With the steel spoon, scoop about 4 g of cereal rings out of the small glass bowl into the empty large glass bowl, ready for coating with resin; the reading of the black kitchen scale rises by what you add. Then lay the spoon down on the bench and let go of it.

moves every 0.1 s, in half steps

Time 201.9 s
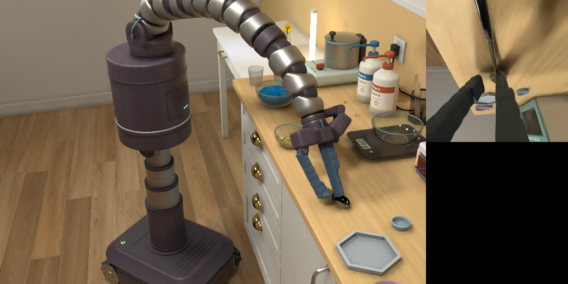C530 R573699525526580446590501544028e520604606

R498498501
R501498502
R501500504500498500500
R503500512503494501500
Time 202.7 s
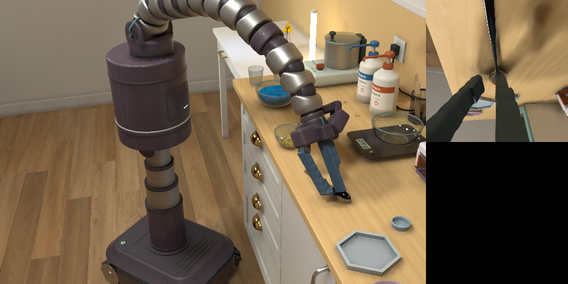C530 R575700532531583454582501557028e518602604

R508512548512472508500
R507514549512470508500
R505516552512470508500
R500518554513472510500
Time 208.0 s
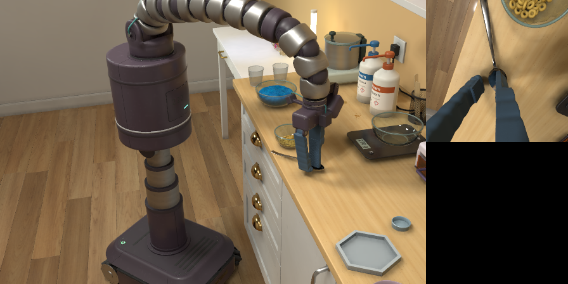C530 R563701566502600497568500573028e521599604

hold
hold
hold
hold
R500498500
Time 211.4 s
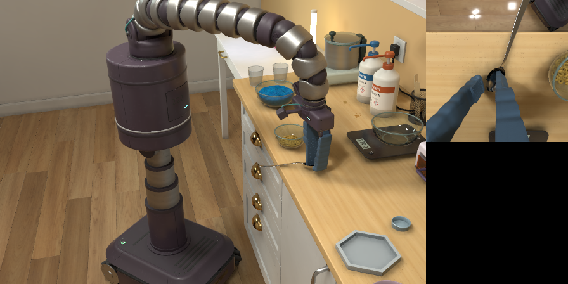C530 R563702569503600501465500594028e517603601

R498502505500490500500
R498502505500482500500
R496502506500476500500
R497502508500474500500
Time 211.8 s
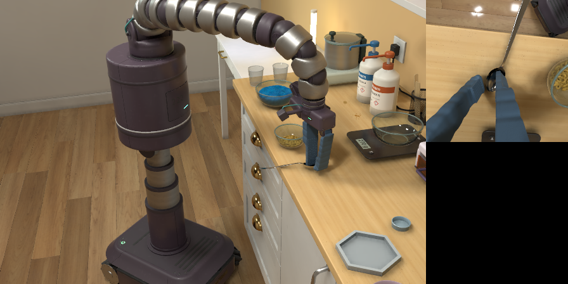C530 R563702569503600501454501589028e516604601

R495502509500472500500
R495502509502472499500
R495502509503472501500
R494502507501472502500
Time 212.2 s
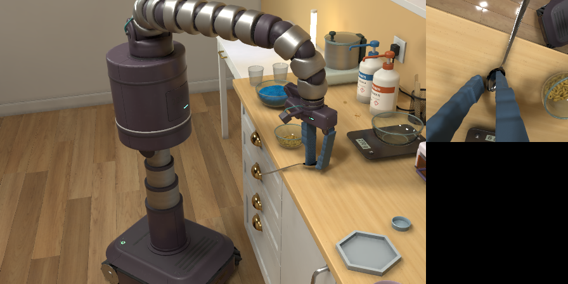C530 R562702570503600502436500577028e514605601

R497502508500474500500
R496502506500482500500
R496500506500488500500
hold
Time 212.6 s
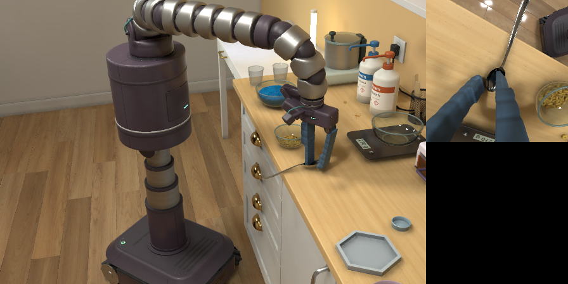C530 R562702571503600502425501567028e514606601

hold
R499494503
R499484503
R499470503
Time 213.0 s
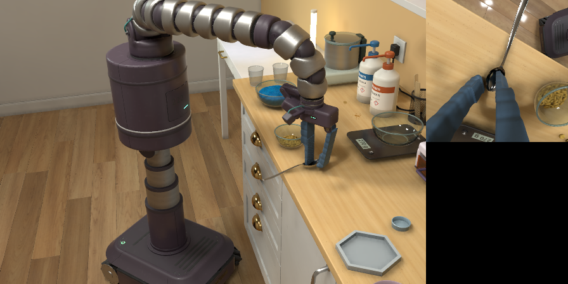C530 R562701571503600503425500566028e514605601

R495448509504504499500
R490432517512510497500
R477438539527524493500
R465450559542538487500
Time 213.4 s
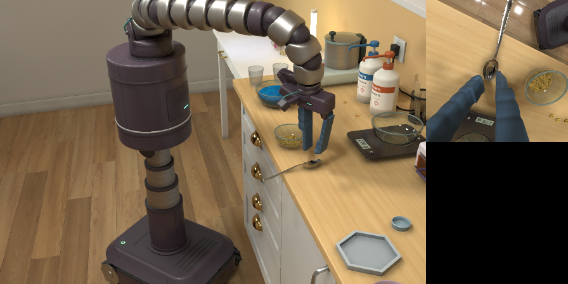C530 R559690575507599511432496573028e508596599

R462462562552548484500
R467472563556554484500e432472458
R476478553554558485500
R480480542554560485500
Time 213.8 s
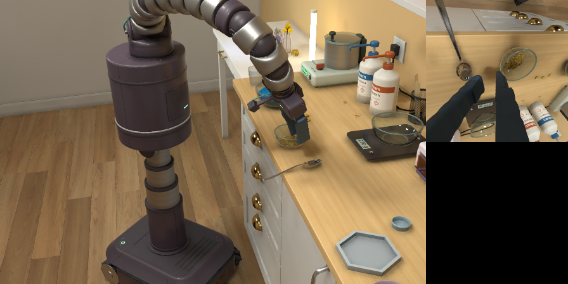C530 R553684587530587539463473589028e493587593

R484478524554566485500
R483480505555572487500
R478482483556578489500
R469492461555582491500
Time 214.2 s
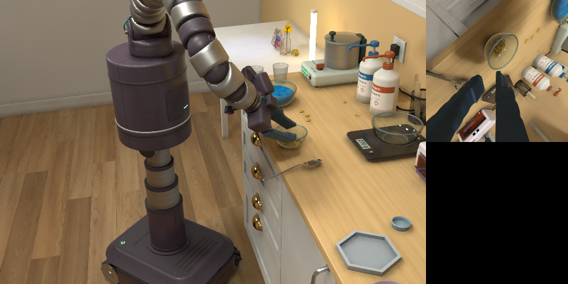C530 R549680587564564544506440580028e475588586

R458508443553582492500
R447528431552580495500
R433544423551580497500
R418556423547578499500
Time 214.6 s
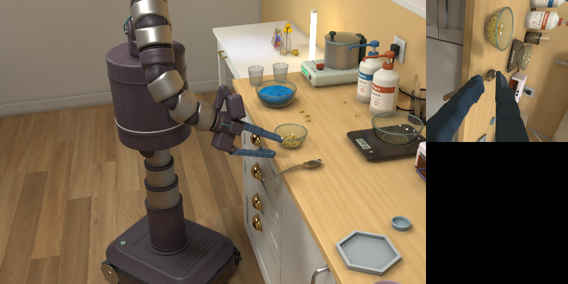C530 R538686572587546517538414534028e452599582

R419556431540568499500
R438544452529548502500
R460528471517530504500
R482512488508514503500
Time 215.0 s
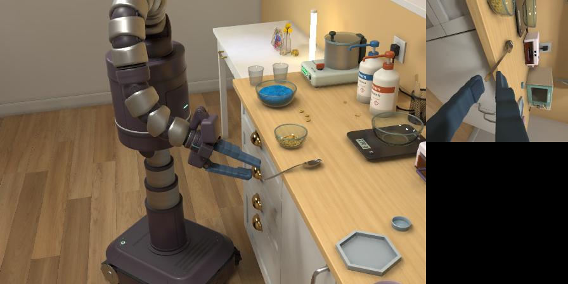C530 R524696560590543492543410496028e436608584

Re509494496
hold
hold
hold
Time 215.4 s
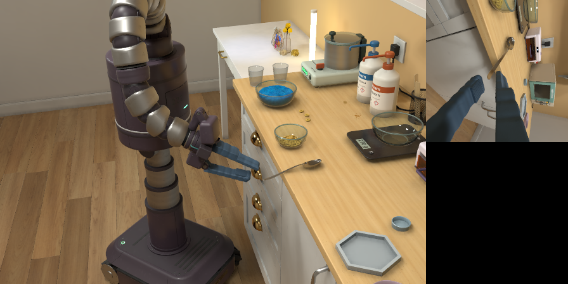C530 R523696559589544491544410495028e437608583

R501500504498500490500
R504506505498500479500
R507510506497502467500
R506512504494502457500
